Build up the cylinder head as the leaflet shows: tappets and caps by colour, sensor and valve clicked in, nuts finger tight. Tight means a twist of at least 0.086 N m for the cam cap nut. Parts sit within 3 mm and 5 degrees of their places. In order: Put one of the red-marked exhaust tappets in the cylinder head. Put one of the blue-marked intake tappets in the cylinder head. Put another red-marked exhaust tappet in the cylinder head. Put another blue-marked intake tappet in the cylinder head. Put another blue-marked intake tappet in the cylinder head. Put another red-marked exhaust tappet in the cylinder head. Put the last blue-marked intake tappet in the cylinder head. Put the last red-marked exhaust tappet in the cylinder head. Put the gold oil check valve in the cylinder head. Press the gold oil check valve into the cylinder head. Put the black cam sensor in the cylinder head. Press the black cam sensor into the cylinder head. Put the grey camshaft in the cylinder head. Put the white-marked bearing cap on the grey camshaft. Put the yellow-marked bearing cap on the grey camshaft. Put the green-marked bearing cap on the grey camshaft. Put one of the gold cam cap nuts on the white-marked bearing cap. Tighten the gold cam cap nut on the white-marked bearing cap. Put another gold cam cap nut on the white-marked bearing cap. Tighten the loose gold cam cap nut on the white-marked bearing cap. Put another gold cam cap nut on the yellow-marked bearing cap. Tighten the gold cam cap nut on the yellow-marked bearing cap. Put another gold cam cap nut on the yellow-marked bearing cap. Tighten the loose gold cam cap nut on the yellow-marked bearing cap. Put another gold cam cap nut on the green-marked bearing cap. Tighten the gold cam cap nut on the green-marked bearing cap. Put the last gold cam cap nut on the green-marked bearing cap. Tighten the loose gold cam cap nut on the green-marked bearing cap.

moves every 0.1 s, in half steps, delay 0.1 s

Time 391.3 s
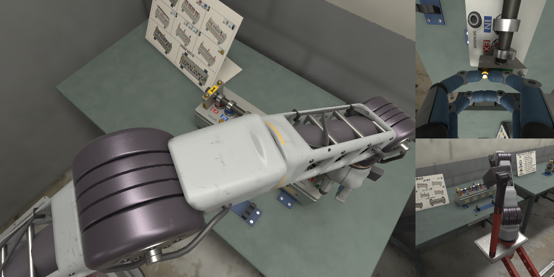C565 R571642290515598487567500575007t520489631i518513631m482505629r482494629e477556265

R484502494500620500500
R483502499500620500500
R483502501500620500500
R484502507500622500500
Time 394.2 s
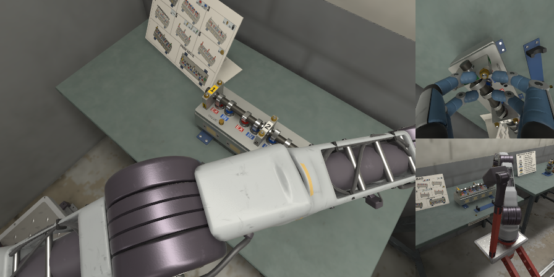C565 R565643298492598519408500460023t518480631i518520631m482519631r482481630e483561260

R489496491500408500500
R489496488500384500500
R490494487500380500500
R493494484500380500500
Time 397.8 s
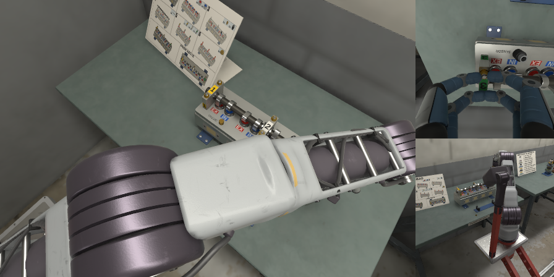C565 R570642297512598516420500559007t517488630i518512631m482505629r482495629e477554260

R507502485500608500500
R506502484500610500500
R501502483500610500500
R499502483500610500500
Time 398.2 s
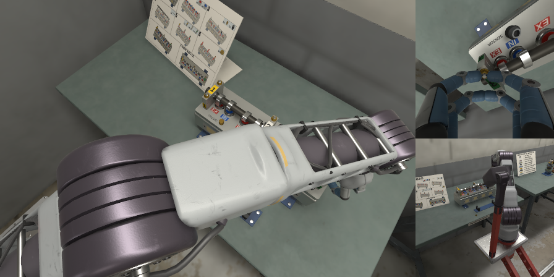C565 R572642294520598504479500598007t520488630i518512631m482505629r482495629e476553262

R493502484500612500500
R492502485500614500500
R487502487502616501500
R485502490502618501500
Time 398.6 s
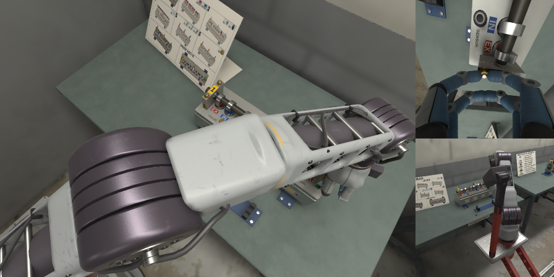C565 R572642290517598489557500582007t520488630i518512631m482505629r482495629e477556265

R482502493500620500500
R481502497499622502500
R482502500499622502500
R482502506500620500500i500466468
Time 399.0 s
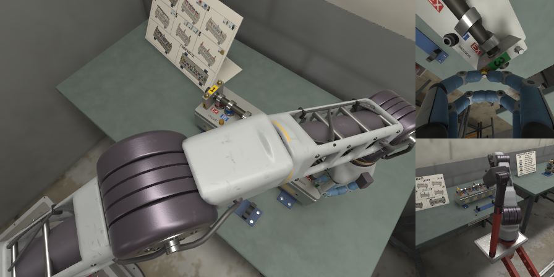C565 R568642288502598481600500510007t520488631i518512631m482505629r482495629e481562267

R484502510500620500500
R485502511502622501500
R490502515502622501500
R493502518502620501500
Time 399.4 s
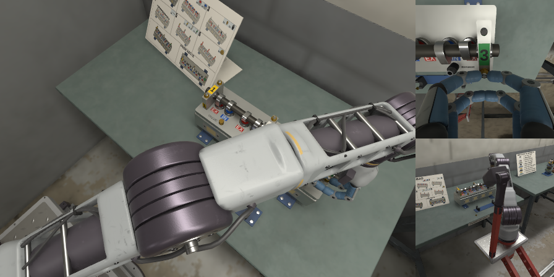C565 R564642290486598486571500430007t520488631i518512631m482505629r482495629e485568267

R497502519500620500500
R499502520500622500500
R505502519502622501500
R509502518503620500500
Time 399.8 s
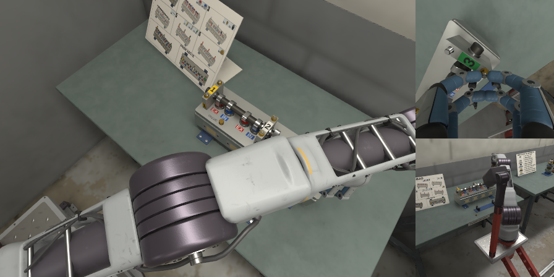C565 R562642294481598501491500400007t520488631i518512631m482505629r482495629e486568264

R511502515500620500500
R514502512500622500500
R511502509502592501500
R505502507503546500500t499522483i501466469m500472475r500528475
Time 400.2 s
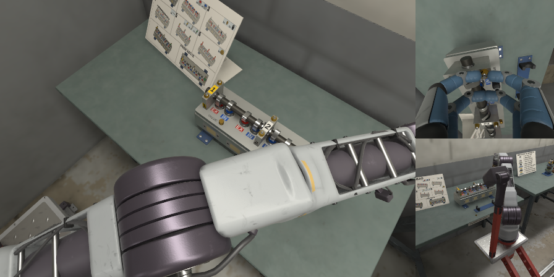C565 R565642297489598516418500443009t520488631i518512632m482505629r482495629e483563261

Rt499511493i501480488m500485490r500516490
Rt500500499i500499500m500499500r500501500
R499504504t500499499i500501500m500500501r500500501
Rm500500499r500500499
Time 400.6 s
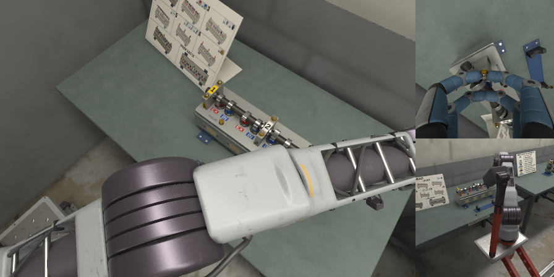C565 R566642297493598518408501461008t519487631i518512632m482505629r482495630e482561260

Rt500498500i500501500m500500499r500500499
Rt500498500i500501500m500501499r500499499
Rt500494501i500506500m500505500r500495500
Rt499492500i500508499m500511500r500489500
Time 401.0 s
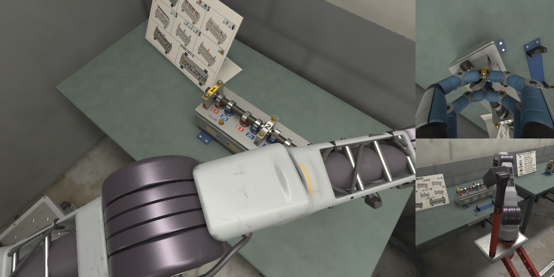C565 R565643298493598519408501460013t520485631i518514632m482507630r482493630e482561260

Rt499494500i500506499m500511501
Rt499499499i500502499r500492500
Rt500502500r500496501
Ri500499500
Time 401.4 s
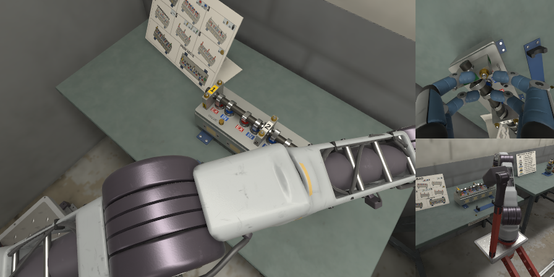C565 R565643298493598519408501460026t519478631i518521631m482518630r482482630e482561260

hold
Rt500501500
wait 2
R500488500
R500476500
R500464500
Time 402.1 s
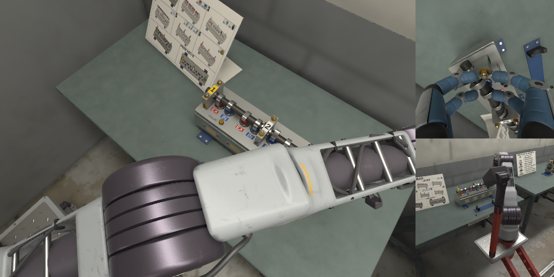C565 R565642298492598519408501460023t519481631i518520631m482519630r482481631e482561260

R500460500
R500464500
R500476500
R500490500
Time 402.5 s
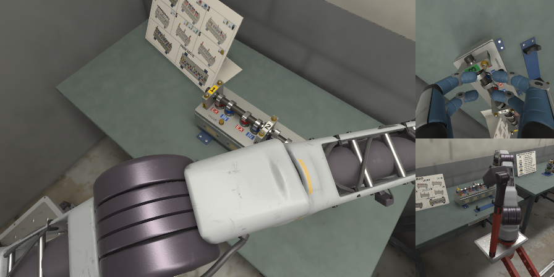C565 R565634298493598519408501460023t519481631i518520631m482519630r482481631e481559260

R500496500
hold
hold
B500498500
B500488500
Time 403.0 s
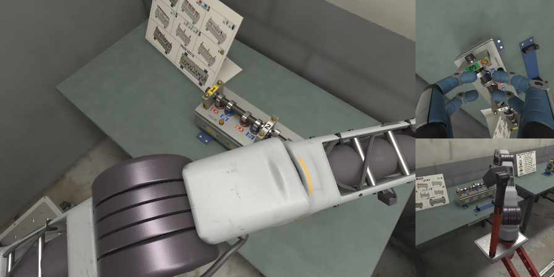C565 R565633298493598519408501460023t519481631i518520631m482519630r482481631e481559260

B500475500
B500461499
B500450499
B500442499
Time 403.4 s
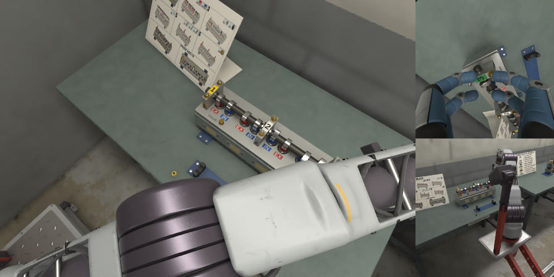C565 R574633290493598519408501460023t519481631i518520631m482519630r482481631e488559254

B500437499
B500435499
B501436500
B501441500
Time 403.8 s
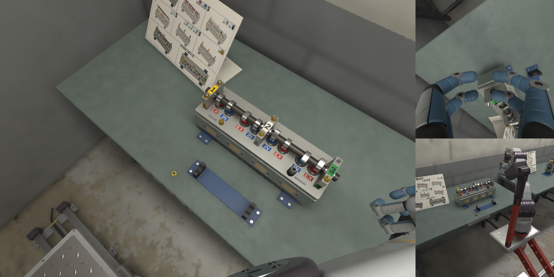C565 R595633272493598519408501461023t519481631i518520631m482519630r482481631e508559237

B500449499
B500459499
B500471500
B500484500
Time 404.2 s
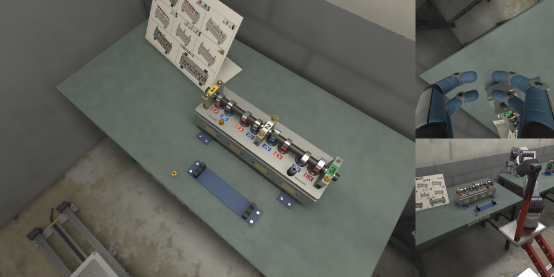C565 R611633259493598519408501461023t519481631i518520631m482519630r482481631e525559222

hold
hold
hold
hold
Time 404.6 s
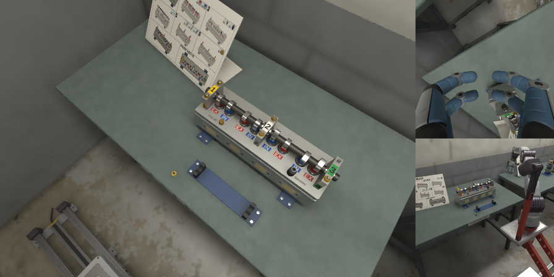C565 R613633257493598519408501461023t519481631i518520631m482519630r482481631e528559220

hold
R489492504500496500500
R475484508500492500500t500499500i500501500m500502500r500499500
R452482517500484500500
R430490525498476499500
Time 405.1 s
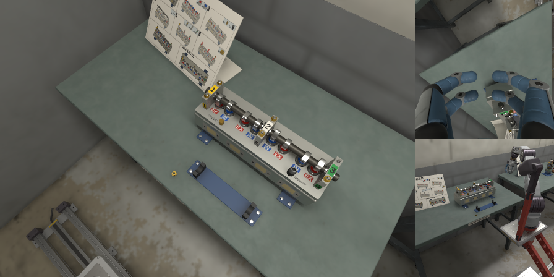C565 R609631258492598518410501457024t519480631i518520631m482520630r482480631e526556220

R405496533498468499500
R390500536497462500500
R382502540497460500500
R380504541498460499500
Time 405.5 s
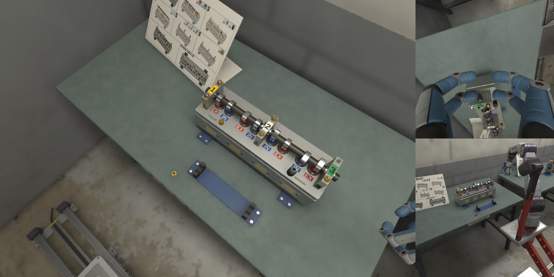C565 R589630265489598515423501436025t519480631i518521631m482521630r482480631e514544222

R380506541498460499500
R380510541497458500500
R380512541499458502500
R380512541500460500500
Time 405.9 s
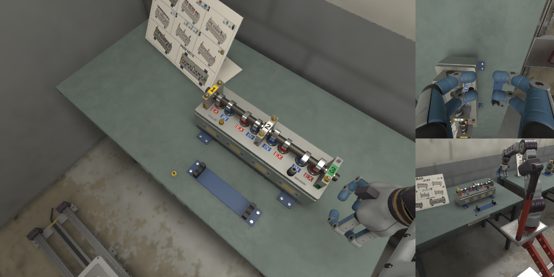C565 R563632273486599510445500416025t519480631i518521631m482521630r482480631e499533225

R380514541500460500500
R379516540498460499500
R380518541498460499500
R380518541500460500500
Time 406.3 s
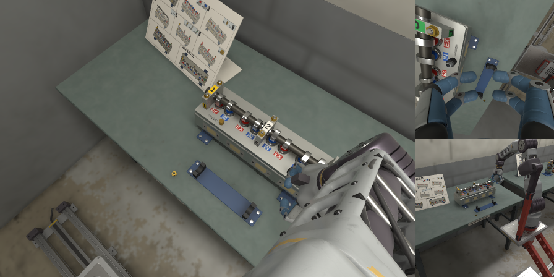C565 R537635281485599505472500404025t519480631i518521631m482521630r482480631e485527227

R383524541500460500500
R382524540500460500500
R382528540500460500500
R382530540501460498500
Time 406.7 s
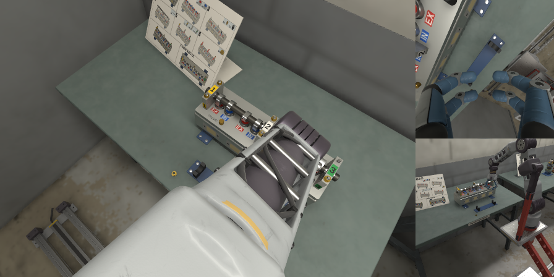C565 R512640289485599500501500400025t519480631i518521631m482521630r482480631e474524230

R384534539501462498500
R386538538500462500500
R387544539500462500500
R388550537501462498500
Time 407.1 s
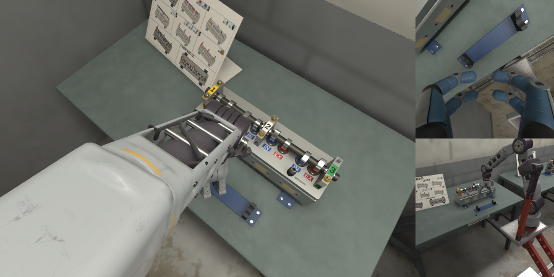C565 R488648297488599496530499405025t519480631i518521631m482521630r482480631e466524235

R395562535503464500500
R404572532502468501500
R421582526502474501500
R441588521503480500500
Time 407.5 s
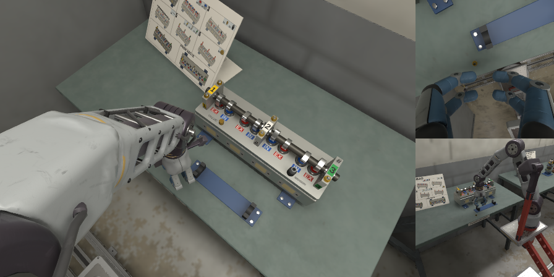C565 R466662304490599493553500415025t519480631i518521631m482521630r482480631e459528247

R466586513
R482574506500496500500
R496556502
R499536502
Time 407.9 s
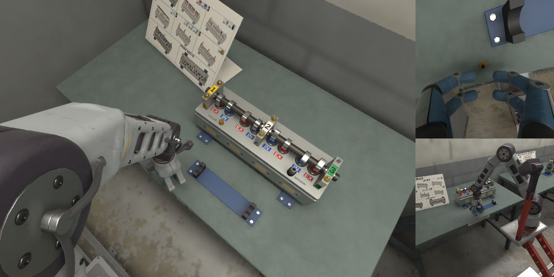C565 R460679306491599492559499419025t519480631i518521631m482521630r482480631e457537260

R500518500
hold
R500500500
hold
R500500500500502500500
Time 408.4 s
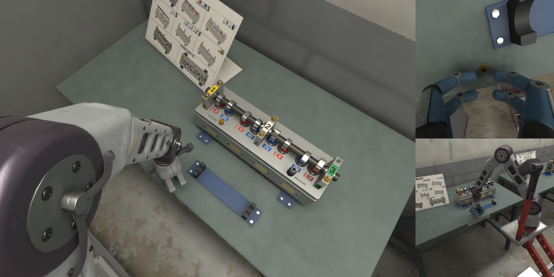C565 R460682306491599493559500419025t519480631i518521631m482521630r482480631e457539263

R499502504500522500500
R498504506500542500500
R496508507502552501500
R496514507502550501500
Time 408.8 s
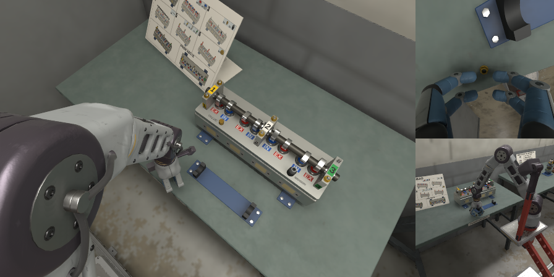C565 R459683307489599495542500409025t519480631i518521631m482521630r482480631e457540264

R499518504500532500500
R500518500t500502500i500498500m500498500r500502500
R500516500500502500500t500506500i500495500m500495500r500505500
R500514500i500495500r500505500
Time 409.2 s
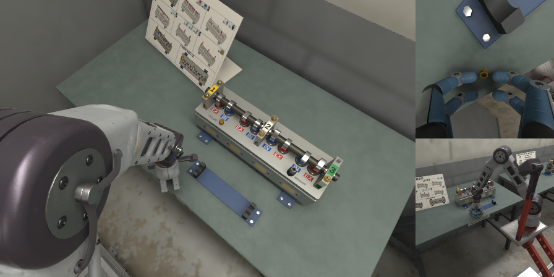C565 R459686308488599497523500403023t519481631i518520631m482520630r482481631e458541265

Ri500495500m500495500r500505500
Rt500502500i500495500m500495500r500505500
Rt500502500i500495500m500495500r500505499
Rt500502500i500495500m500495500r500505499
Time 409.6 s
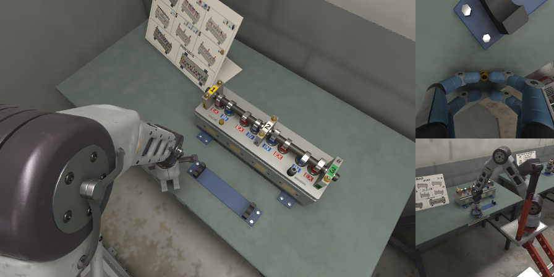C565 R459687308489599498523500403011t519486630i518514630m482514630r482487631e458542266

Rt500498500i500501500m500495500r500505500
Rm500495500r500505500
Ri500501500m500495500r500505500
Rt500501500i500499500m500499499r500501499
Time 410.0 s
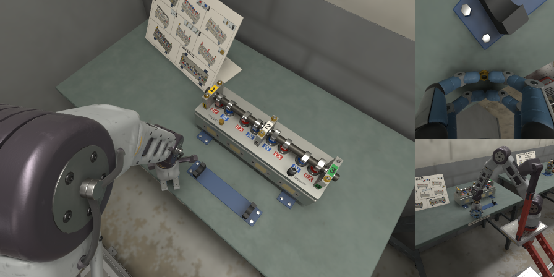C565 R459687308489599498523500403012t519485630i518514630m482508631r482493631e458542266

Rt500504500i500496499m500497498r500503498
Rt500506498i500492497m500494496r500506496
Rt500506498i500491496m500493496r500507496
hold
R500500500t500506497m500493496r500507496
R500486500i500490495
R500468500
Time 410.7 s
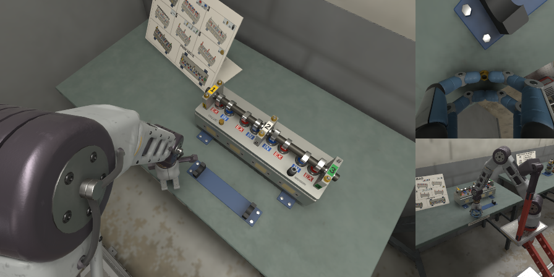C565 R459687308488599497523500403011t519486630i518513630m482506630r482494629e458542266

R504442498500496500500
R511422499500488500500t500505498i500493497m500496498r500504498
R526404500500468500500t500503499i500495498m500498499r500502499
R543398502500448500500m500497499r500503499
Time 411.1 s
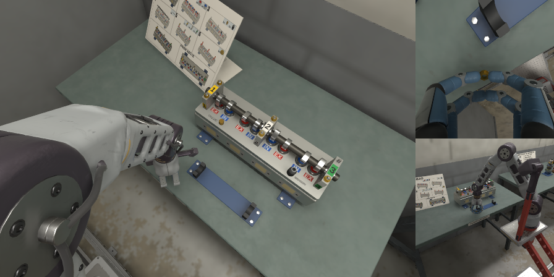C565 R460674308489599497529501404011t519486631i518513631m482506630r482494630e457536259

R560406500500428500500t500504498i500493497m500496498r500504498
R570422501498414499500m500495497r500505497
R577440501498406499500t500505497i500492496m500494497r500506497
R580450501498402499500i500491495m500494496
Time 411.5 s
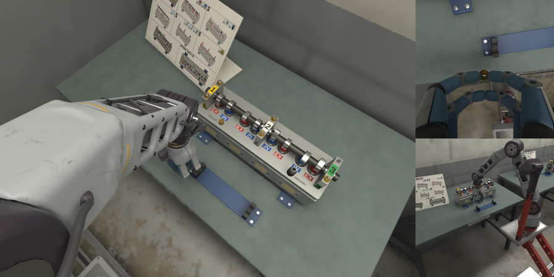C565 R473655308492599492575500434011t519486631i518513631m482506630r482494630e459529248

R581458500498400499500t500506496i500490495m500493496r500507496
R580464501498400499500
R581470500500400500500
R581474500500400500500
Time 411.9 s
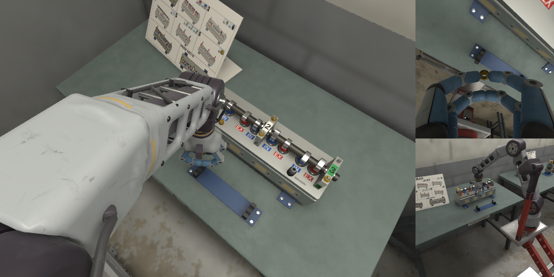C565 R491646308500599488600500500011t519486631i518513631m482506630r482494630e463528245

R581476500498398499500
R582478501498398499500
R584482499500398500500
R582484498501398498500
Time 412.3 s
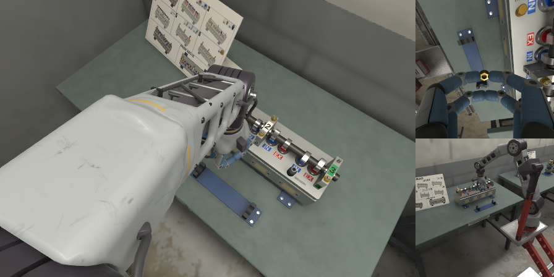C565 R508641308507599491574501568011t519486631i518513631m482506630r482494630e468528244

R581484500501398498500
R582486498500398497500
R582490498498398499500
R582490498500398500500
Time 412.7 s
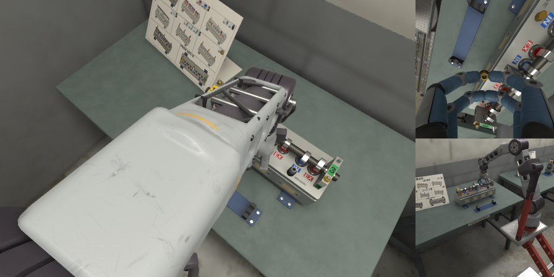C565 R526638308512599499508500600011t519486631i518513631m482506630r482494630e474529241

R582492498500400500500
R581492500501402498500
R580494501501402498500
R579496498501402498500
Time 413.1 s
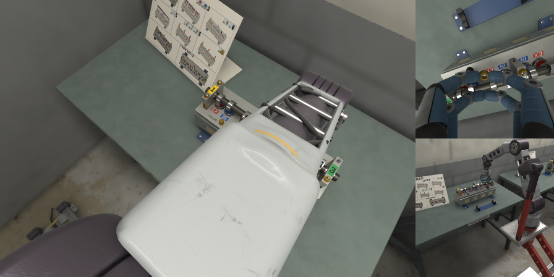C565 R543636309509599507440500580011t519486631i518513631m482506630r482494630e482531240

R582498498498400499500
R584498499498398499500
R582502501501402498500
R578504500501406498500
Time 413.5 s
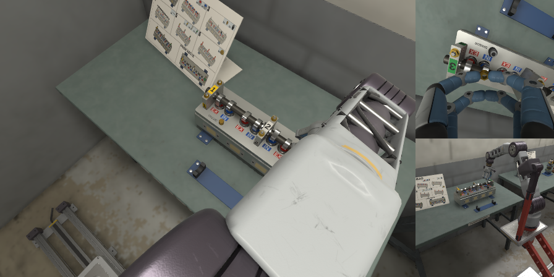C565 R560636309502599511402500520011t519486631i518513631m482506630r482494630e493538242

R568506499501418498500
R555508499500432500500
R537510499500452500500
R523516501500472500500
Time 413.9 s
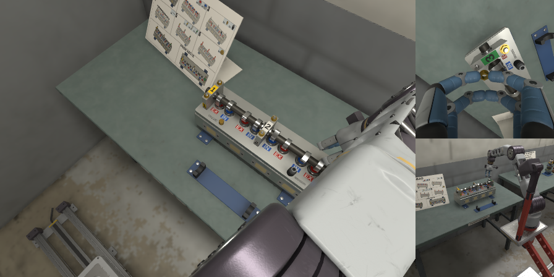C565 R573637309495599511406499465011t519486631i518513631m482506630r482494630e505548245

R510510500501486498500t499505497i501491495m500494497r500506497
Rt499503498i501494496m500497498r500503498
R500500500i501495497m500498499r500502499
hold
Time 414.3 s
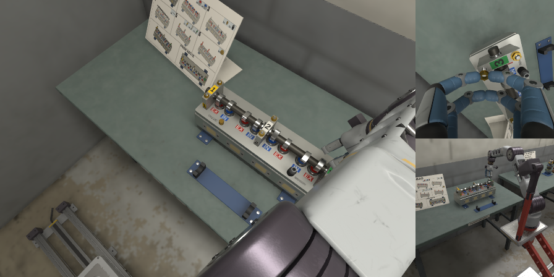C565 R575639309495599511410500457011t518486631i518513631m482506630r482494630e508551246

hold
hold
R500504500
R500508500
R500510500
